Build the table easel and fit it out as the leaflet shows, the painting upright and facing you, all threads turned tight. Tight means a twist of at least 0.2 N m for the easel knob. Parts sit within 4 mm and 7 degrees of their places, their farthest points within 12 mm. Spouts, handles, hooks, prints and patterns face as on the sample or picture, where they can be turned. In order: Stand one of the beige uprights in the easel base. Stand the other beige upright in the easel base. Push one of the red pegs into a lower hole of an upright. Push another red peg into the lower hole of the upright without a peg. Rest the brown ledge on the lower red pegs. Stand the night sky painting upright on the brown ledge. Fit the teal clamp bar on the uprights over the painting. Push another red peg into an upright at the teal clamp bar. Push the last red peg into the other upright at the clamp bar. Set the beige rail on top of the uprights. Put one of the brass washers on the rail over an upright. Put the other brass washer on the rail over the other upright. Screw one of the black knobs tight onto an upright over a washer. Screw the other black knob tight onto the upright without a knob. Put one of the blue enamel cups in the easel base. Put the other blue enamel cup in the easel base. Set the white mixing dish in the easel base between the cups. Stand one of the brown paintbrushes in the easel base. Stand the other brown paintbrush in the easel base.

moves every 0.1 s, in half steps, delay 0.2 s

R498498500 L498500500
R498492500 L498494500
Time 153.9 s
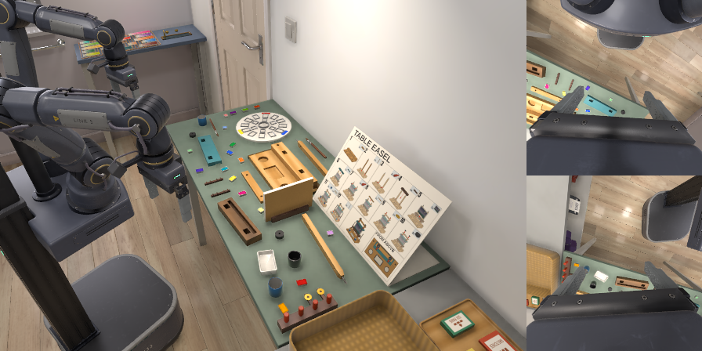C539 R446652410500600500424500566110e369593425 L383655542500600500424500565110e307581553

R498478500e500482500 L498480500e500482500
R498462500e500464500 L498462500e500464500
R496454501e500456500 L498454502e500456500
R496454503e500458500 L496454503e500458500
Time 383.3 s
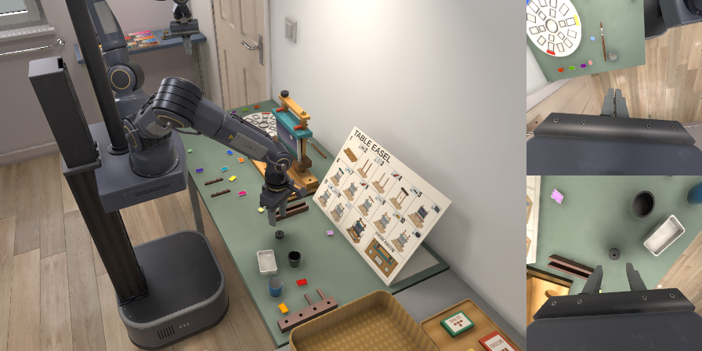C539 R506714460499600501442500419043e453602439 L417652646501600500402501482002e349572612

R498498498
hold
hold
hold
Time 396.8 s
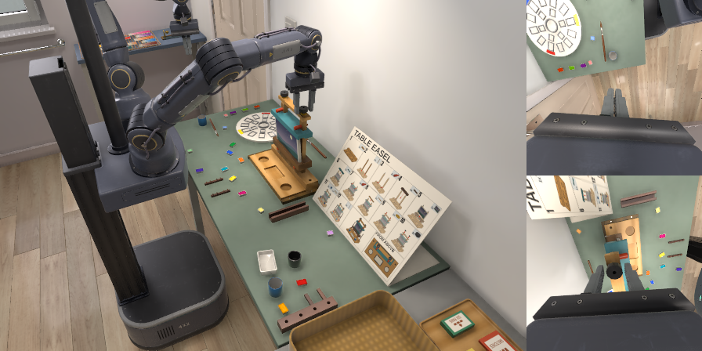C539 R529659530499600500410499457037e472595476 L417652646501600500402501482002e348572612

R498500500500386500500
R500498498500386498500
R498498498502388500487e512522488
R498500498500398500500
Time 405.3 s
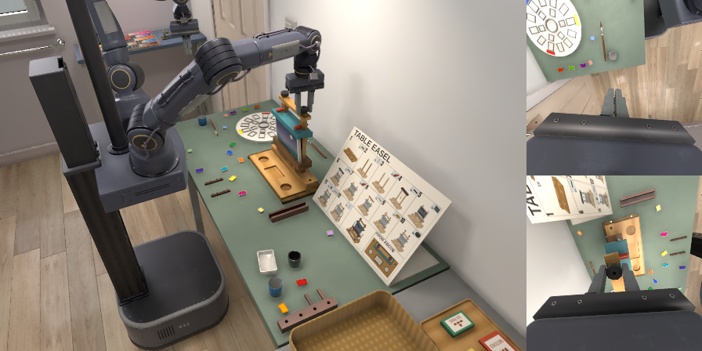C539 R529660530500600501400500491028e471593477 L417652646501600500402501482002e348572612

R498500498500616502500
R496500499500618502500
R496500501500614502500
R498500500500616502500
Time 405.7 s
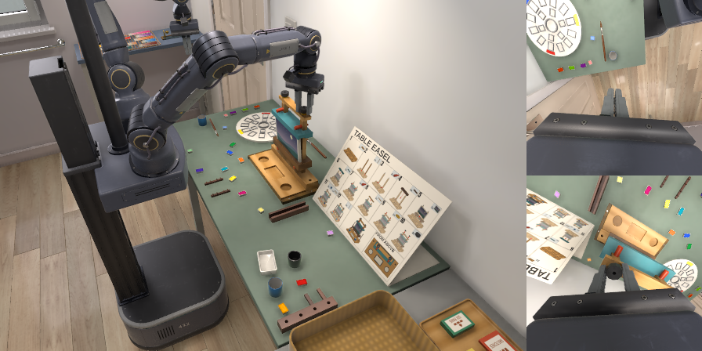C539 R529660530500600500421500561028e470591479 L417652646501600500402501482002e348572612

R498500500500616502500
R498500498502616502500e496494511
R498500498502614502500
R498500498500614502500
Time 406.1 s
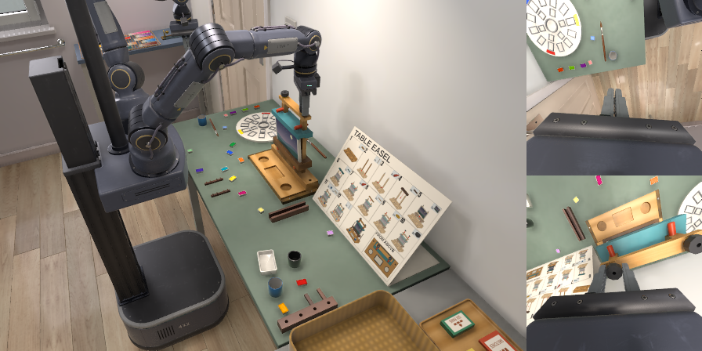C539 R529660530500600500493500600028e468588483 L417652646501600500402501482002e348572612

R498500500500616500500
R498500498500616500500
R498500498500616500500
R498500498500614500500e496494513
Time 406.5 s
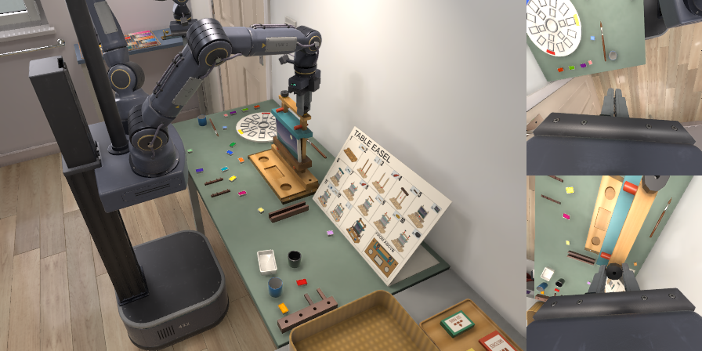C539 R529660530500600500578500563028e465585487 L417652646501600500402501482002e348572612

R498500498500614502500
R498500498500614502500
R498500498500614502510
R498500498500604502500
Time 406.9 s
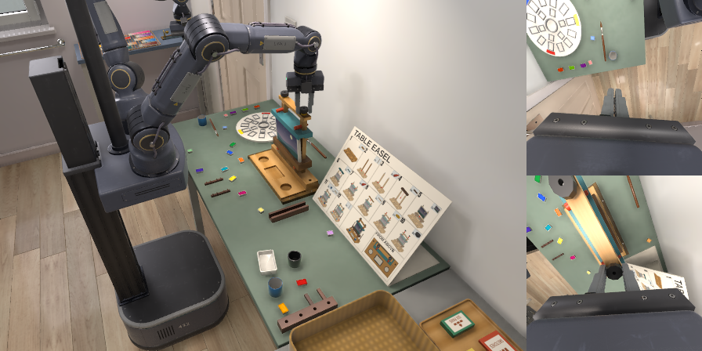C539 R529660530500600501600500495028e464584489 L417652646501600500402501482002e348572612

R498500498500586502500
R498500498500550502500
hold
R498498500500502500500
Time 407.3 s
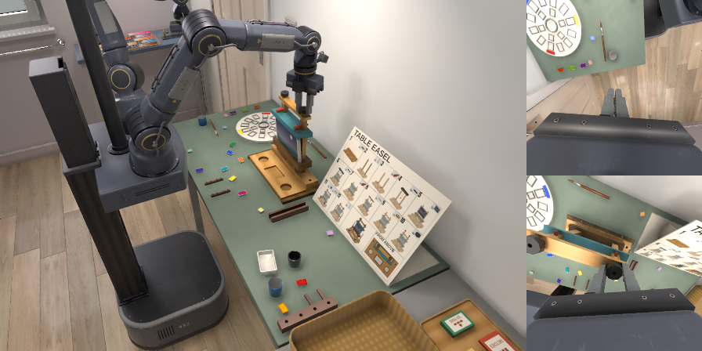C539 R529660530500600501573501431038e462582493 L417652646501600500402501482002e348572612

hold
hold
hold
R498498498500478500500
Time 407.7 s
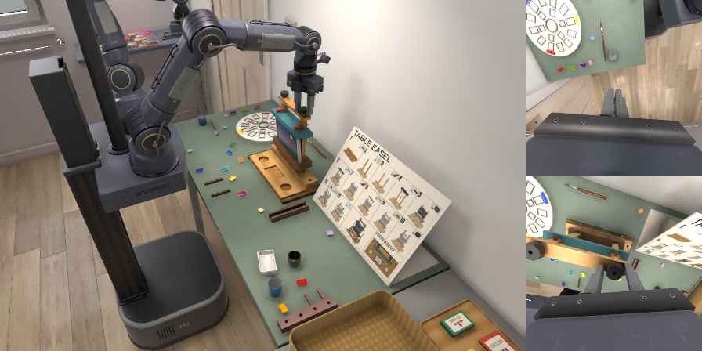C539 R529660530500600501572501431038e462582493 L417652646501600500402501482002e348572612

R498498498500452500500e508506488
R498498498500420500500
R500498498500398500500
R498498498500390500500
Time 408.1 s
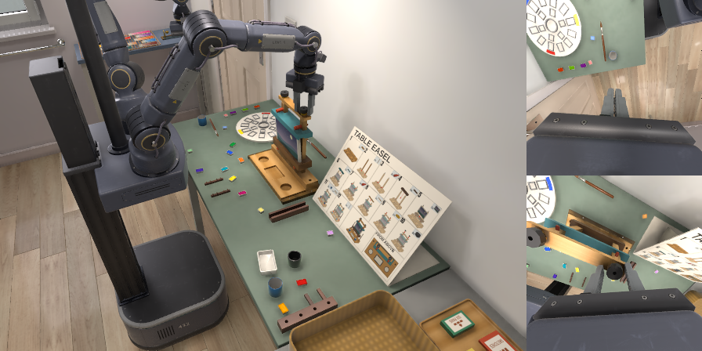C539 R529660530499600500591501458038e463583491 L417652646501600500402501482002e348572612

R498500498502386500500
R498500498502386500500
R500498498502384500500e511512480
R498498500500386500500
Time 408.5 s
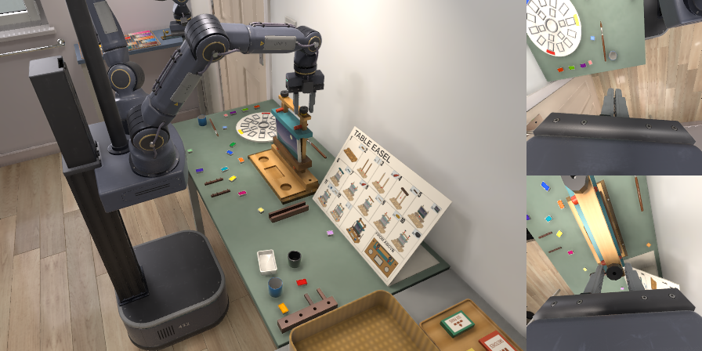C539 R529660530499600501596501529038e464584489 L417652646501600500402501482002e348572612

R498500498500386498500
R498500498500382498500
R498498498502384500500
R498498500500384500500e515516481
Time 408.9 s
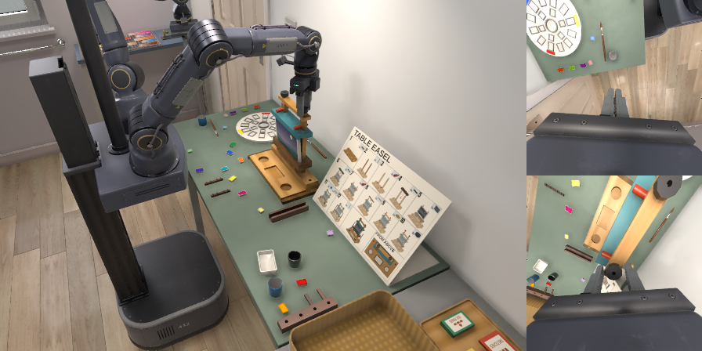C539 R529660530500600500532500595038e466587485 L417652646501600500402501482002e348572612

R498500500500386500500
R498500498500384500500
R498498498502386500500
R498498498502384500500
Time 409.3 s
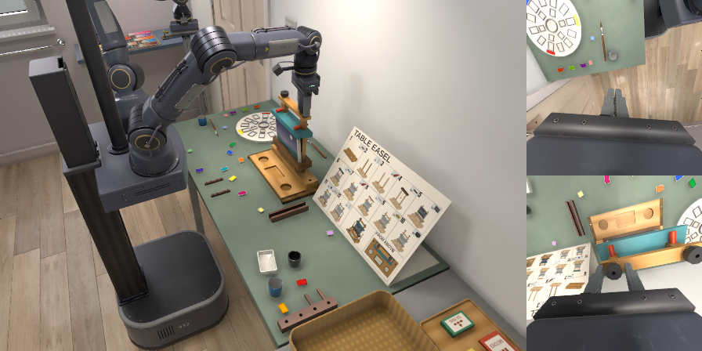C539 R529660530499600500460499592038e468589482 L417652646501600500402501482002e348572612

R498498498500386498500
R498500498500386498500e514518486
R498500500500384500500
R500498498500386500500
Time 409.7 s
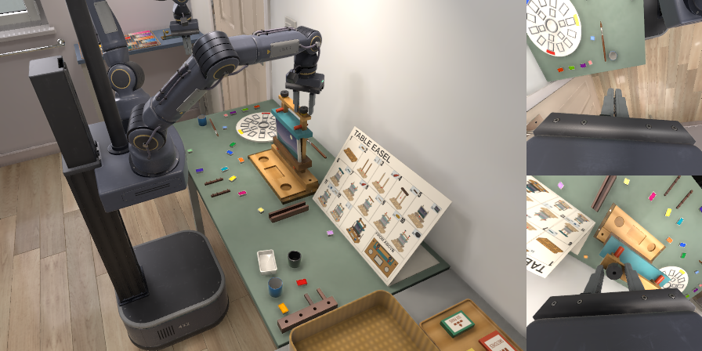C539 R529660530500600500402500520038e471592478 L417652646501600500402501482002e348572612

R498498500500384500500
R498498500502384500500
R498498498502384500500e512522484
R498498498502384498500
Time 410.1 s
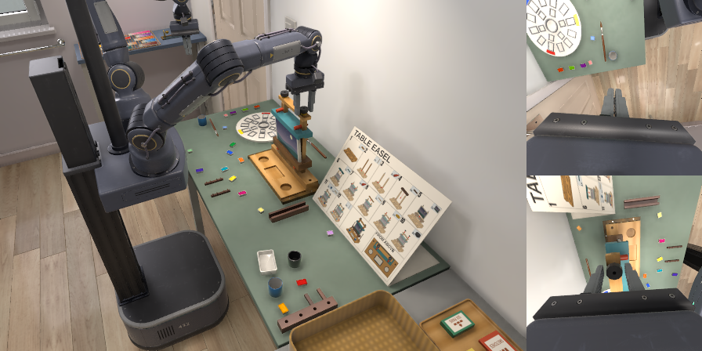C539 R529660530499600500414499449038e473595476 L417652646501600500402501482002e348572612

R498500498502384498500
R498498498500384498500
R498500500500388500487e514522489
R498500500500398500500
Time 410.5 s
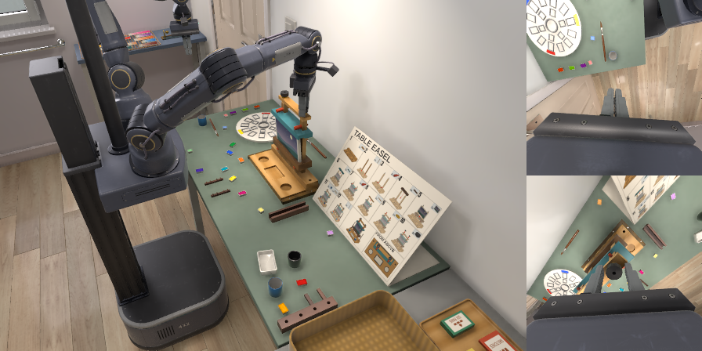C539 R529660530500600501492500400038e475599473 L417652646501600500402501482002e348572612

R500498498500420500500
R498498498500474500500
R498498498500530500500
R498498498500574500500
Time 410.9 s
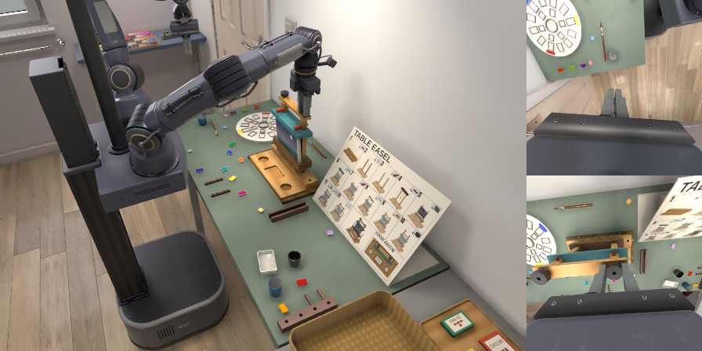C539 R529660530499600500545501411027e477602472 L417652646501600500402501482002e348572612

R498498500500602500500e493488507
R498498500500614500500
R498498498498614500500
R498498498498614500500
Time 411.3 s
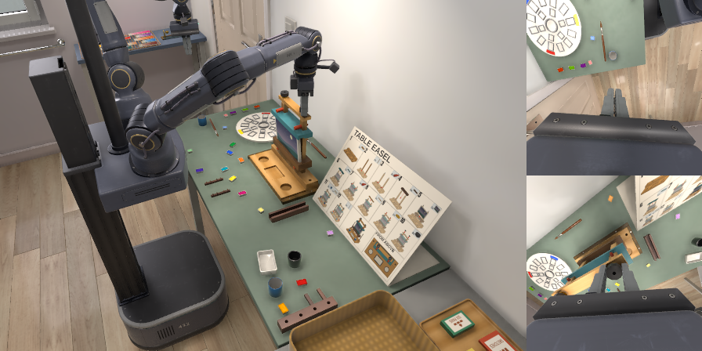C539 R529660530499600501488501401027e476600473 L417652646501600500402501482002e348572612

R498498498500614500500
R498498498500614500500e494488511
R498498500498614502500
R498498500498614502500
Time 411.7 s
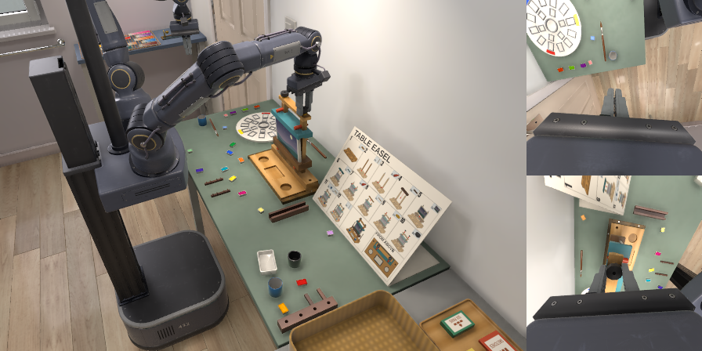C539 R529660530500600501418500443027e473596475 L417652646501600500402501482002e348572612

R498498498500616500500
R496498499500616500500
R498498498500614502500
R498498498500616502500e496492513
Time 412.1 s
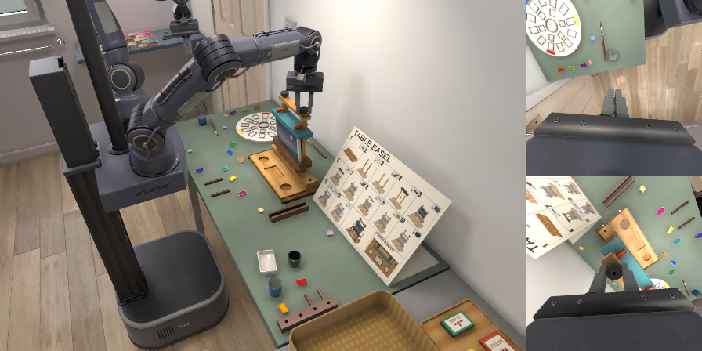C539 R529660530500600501406500533027e470592479 L417652646501600500402501482002e348572612

R498498500498616502500
R498498498500614500500
R498498498500616500500
R498498498500616500500
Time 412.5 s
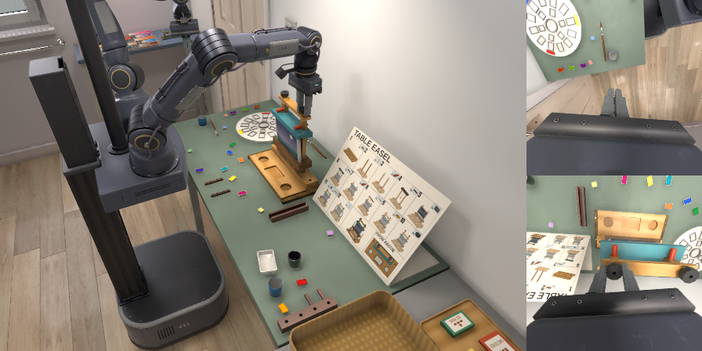C539 R529660530499600500453499588027e469590481 L417652646501600500402501482002e348572612

R498498498500616502500
R498498498498616502500e496494513
R498498498498618500500
R498500498498616500500
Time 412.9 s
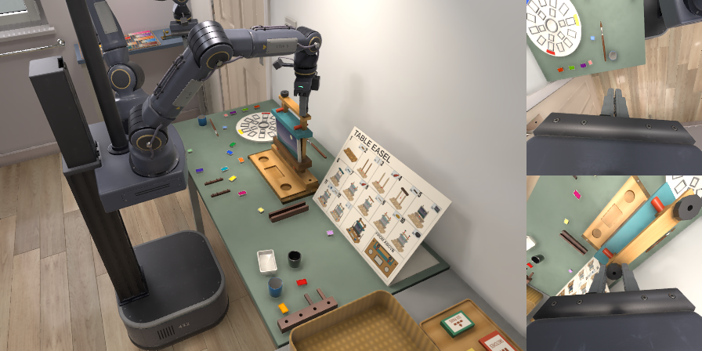C539 R529660530499600501535499594027e467587484 L417652646501600500402501482002e348572612

R498500498500614500500
R498500498500614502500
R498500498500614502500
R498500498498616502500
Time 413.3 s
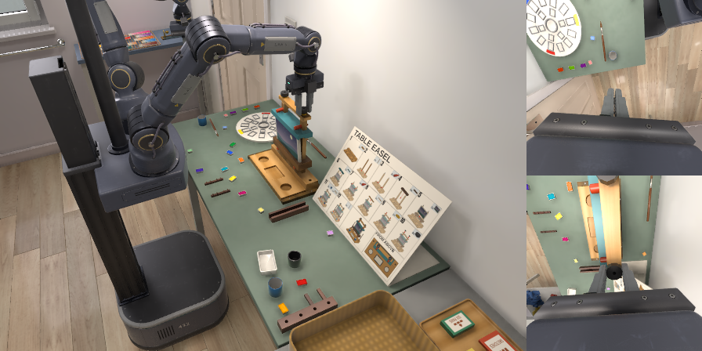C539 R529660530500600501596500526027e464584489 L417652646501600500402501482002e348572612

R498500498498614502511e496496515
R498500498500600500500
R498498498500582500500
R498498498500550500500
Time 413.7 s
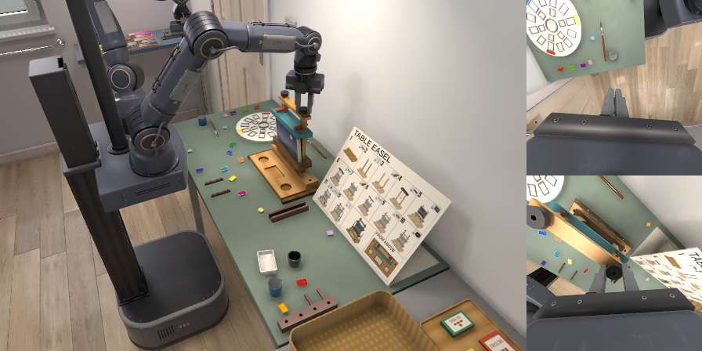C539 R529660530500600501586501448027e463583492 L417652646501600500402501482002e349572612

R498498500500520500500
hold
hold
hold
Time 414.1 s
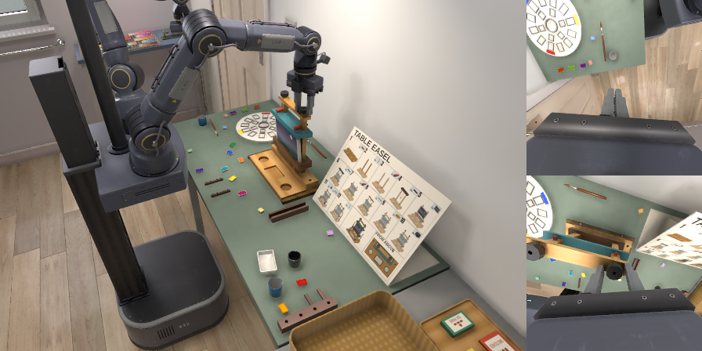C539 R529660530500600501572501430038e462582493 L417652646501600500402501482002e349572612

hold
R500500498500478500500
R498500498500452500500
R498498498500422500500
R498498500500398500500
R498498498502388500500e511512480
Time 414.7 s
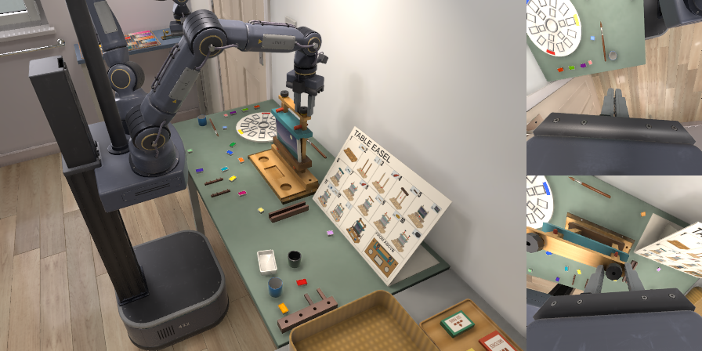C539 R529660530500600500582501443038e463583492 L417652646501600500402501482002e348572612

R498498498502386500500
R498498498500384500500
R498498500500386498500
R498500500502384500500
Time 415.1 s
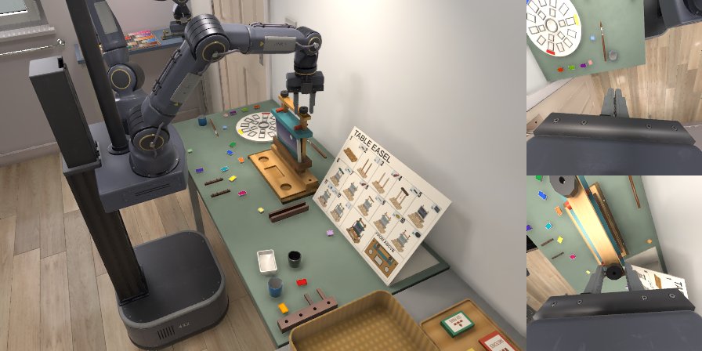C539 R529660530499600500596500528038e465585488 L417652646501600500402501482002e348572612

R498498498502386500500e513514480
R500500498500388500500
R498500498500386500500
R498498500500386500500
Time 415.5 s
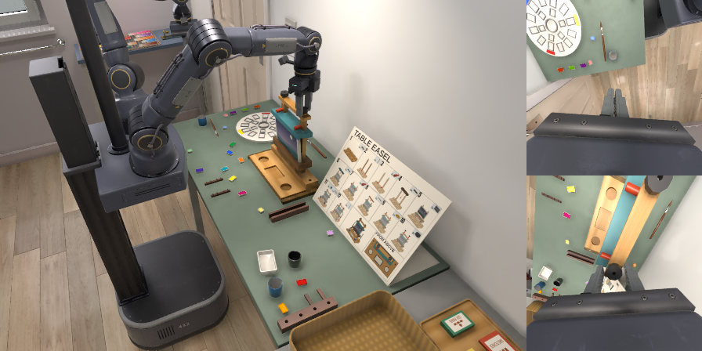C539 R529660530499600501542500591038e467587484 L417652646501600500402501482002e348572612

R498498498502384498500
R498498498502384500500
R498498498500386500500e513516484
R498500500500384500500
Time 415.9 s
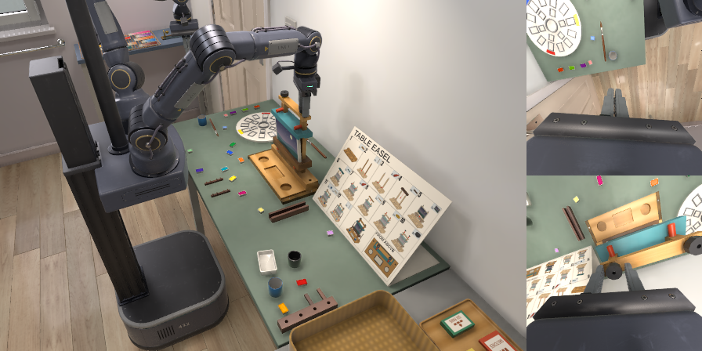C539 R529660530500600501461499592038e468589481 L417652646501600500402501482002e348572612

R498500500500384498500
R498500498502384498500
R498498498502386500500
R498498498500386500500e516520485
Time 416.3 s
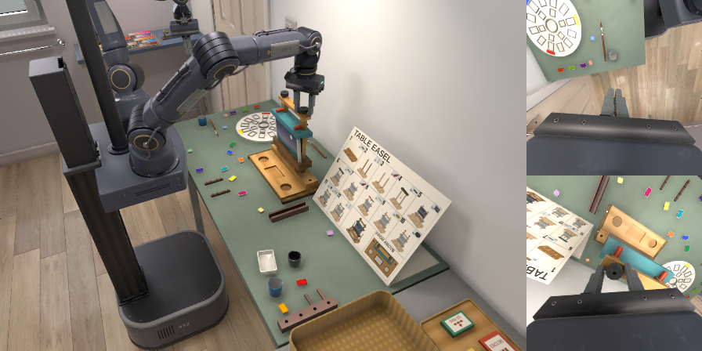C539 R529660530499600500409499541038e470592479 L417652646501600500402501482002e348572612

R500498498500386498500
R498500498500384498500
R498498500500384500500
R498498500500384500500
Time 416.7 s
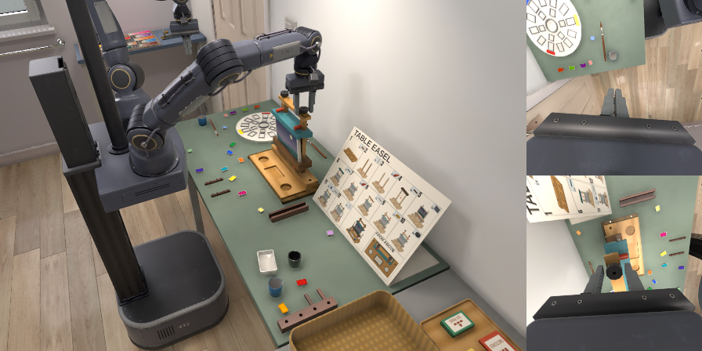C539 R529660530499600500408500460038e473595476 L417652646501600500402501482002e348572612

R498500500502384500500e514524486
R498500498502382500500
R498500498500386500462
R498498498500398498500
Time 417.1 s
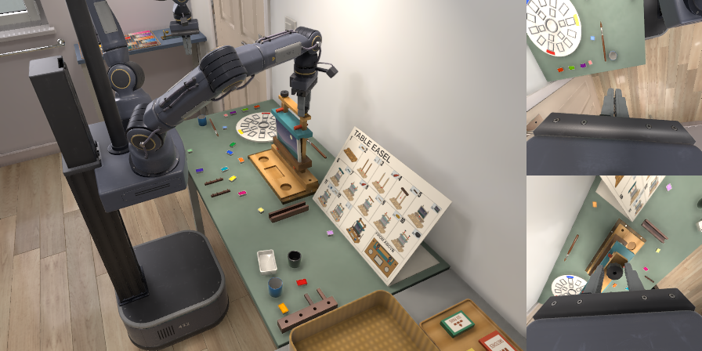C539 R529660530499600501479501402038e476600473 L417652646501600500402501482002e348572612

R498498498502416498500
R498498498502450500500e507512495
hold
hold
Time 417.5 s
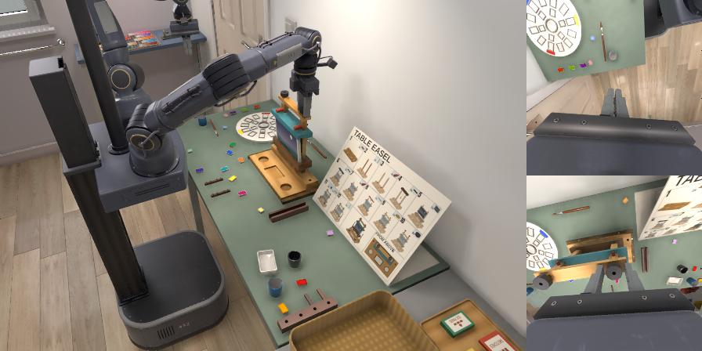C539 R529660530500600501546501411030e477603471 L417652646501600500402501482002e348572612

hold
hold
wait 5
R498500498500522500500
R498500498500548500500
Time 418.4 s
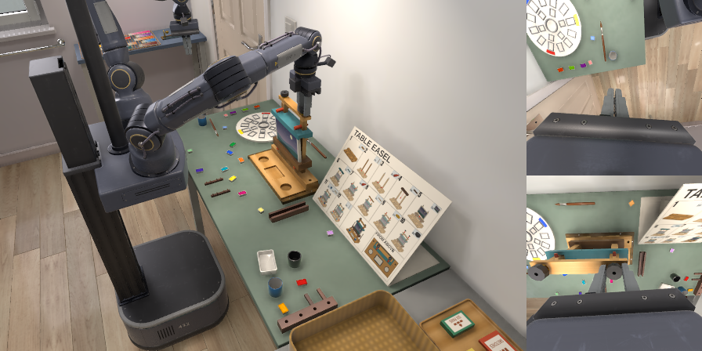C539 R529660530500600501548501412027e477603471 L417652646501600500402501482002e348572612

R498500498498576500500
R498500498498596502500e495490509
R498500498500602502500
R498500498498606502500
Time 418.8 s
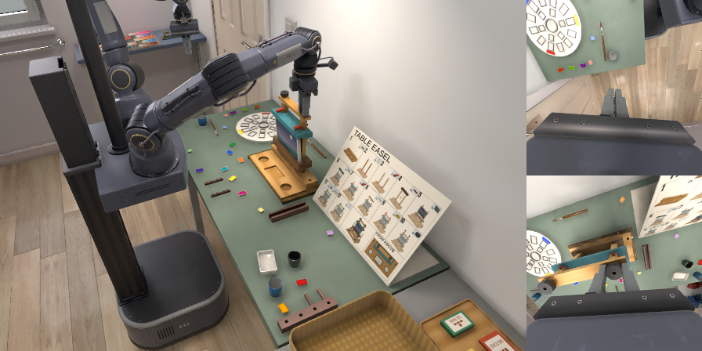C539 R529660530500600501509501400027e476600472 L417652646501600500402501482002e348572612

R498500498498608502500
R497500496498606502500
R497500496498608502500e494488511
R497500496500608502500
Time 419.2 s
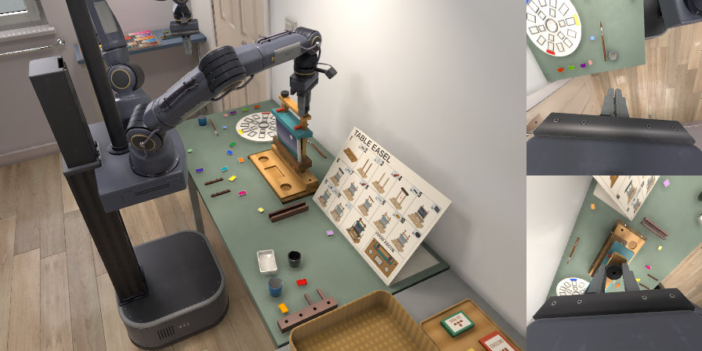C539 R529660530500600501437501422027e473596475 L417652646501600500402501482002e348572612

R498500498500606502500
R496498499498606502500
R498498498501608504500e496492513
R498498498501608504500
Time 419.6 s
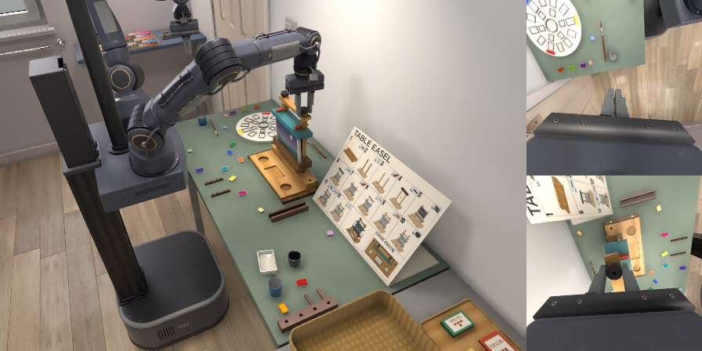C539 R529660530501600501402501480027e472594476 L417652646501600500402501482002e349572612

R498498498500608502500
R496498499500606502500
R496498499500608502500
R498498498500610502500e496494511
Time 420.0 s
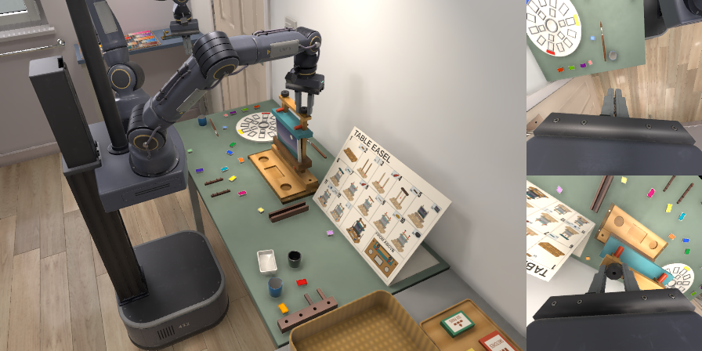C539 R529660530501600500417500555027e470591479 L417652646501600500402501482002e348572612

R498498498502608502500
R498498498502606502500
R498498500502606502500
R498498500502602502500
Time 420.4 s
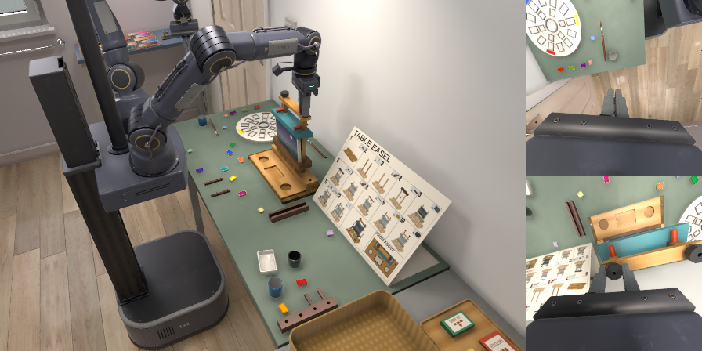C539 R529660530500600500481500598027e468588482 L417652646501600500402501482002e348572612

R498498500502580502500
R498498498502550502500
R498498498502538500500
R498498498502536500500
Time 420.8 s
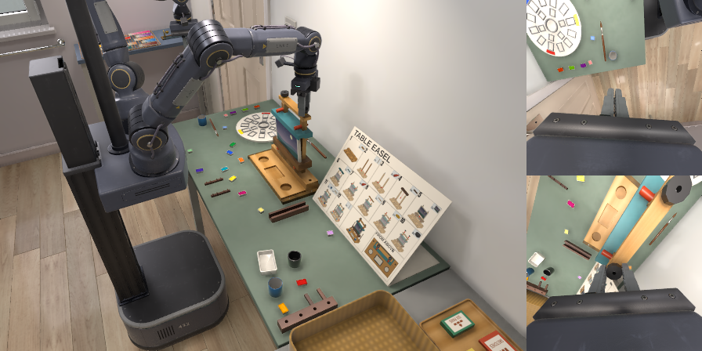C539 R529660530500600500548500587027e466586486 L417652646501600500402501482002e348572612

R498498498502536500500
R498498500502540500500
R498498500502564500500e501500504
R498498500500588500500
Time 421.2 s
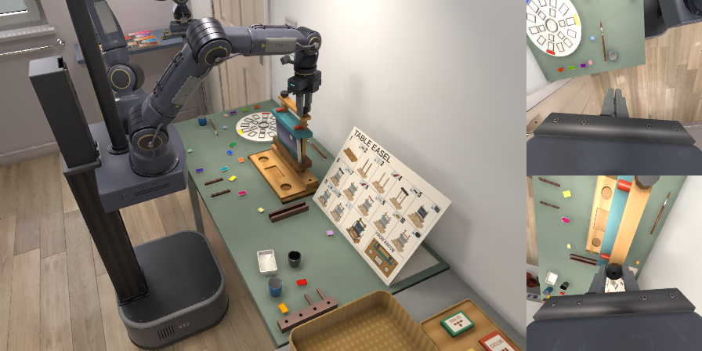C539 R529660530500600500573500568027e465585487 L417652646501600500402501482002e348572612

R500498498502604500500
R498498498502606500500
R498498498500606500500
R500498498500606500500
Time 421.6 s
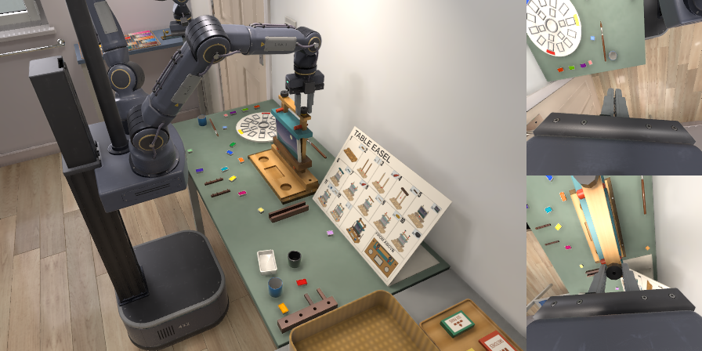C539 R529660530499600500599500510027e464584490 L417652646501600500402501482002e348572612

R500498498500596500500
R498498498500584500500
R498498498500552500500
hold
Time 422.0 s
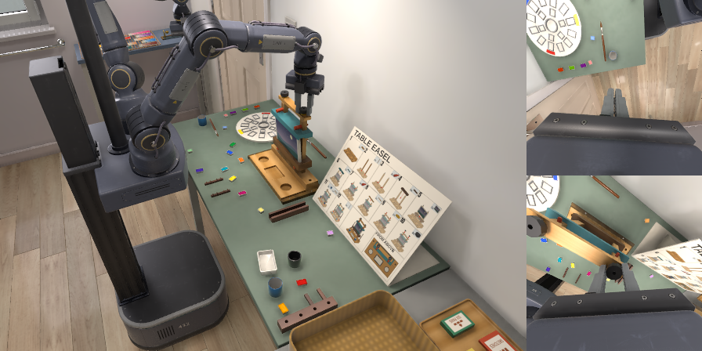C539 R529660530499600500585501447027e463583492 L417652646501600500402501482002e348572612

hold
hold
R498498498500500500510
hold
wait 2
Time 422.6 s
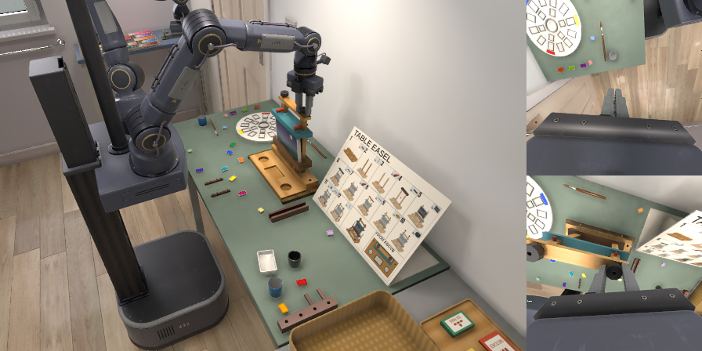C539 R529660530500600501571501429027e462582493 L417652646501600500402501482002e348572612

hold
hold
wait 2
R498498498500478500500e507506491
R498498498500452500500
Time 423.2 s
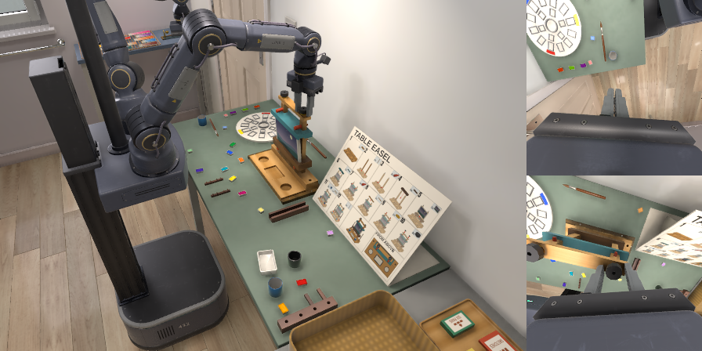C539 R529660530500600501571501429037e462582493 L417652646501600500402501482002e348572612

R500498498500420500500
R500498498500398500500
R498500498502388500500
R498500498502386500500
